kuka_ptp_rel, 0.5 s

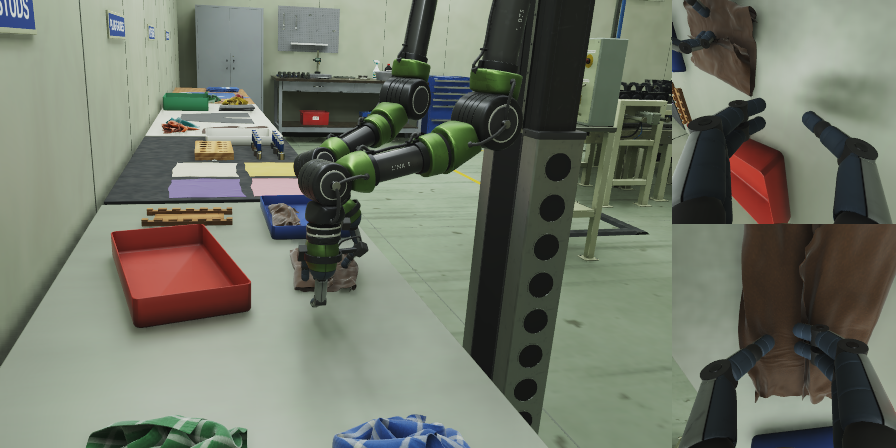R joints -35 5 69 21 -104 35, 340 1 840, 6 0 -100, 100 -1 6, 20, tips 0 -19 146, 12 18 147, -12 18 146. L joints 13 0 80 -4 -79 -103, 439 231 877, 0 -59 -81, 0 81 -59, 40, tips 0 29 146, 12 -28 147, -12 -28 147. Torso joints 830. Base. Camera 637 1257 1316, -22 -93 -29, -98 21 4

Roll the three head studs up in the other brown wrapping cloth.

R: PTP_REL {A1 0.03, A2 0.44, A3 -1.39, A4 -0.09, A5 0.87, A6 -0.37}
R: GRIP(20.6)
L: PTP_REL {A1 -0.01, A2 0.04, A3 -0.05, A4 0.00, A5 0.00, A6 0.01}
L: GRIP(40.3)
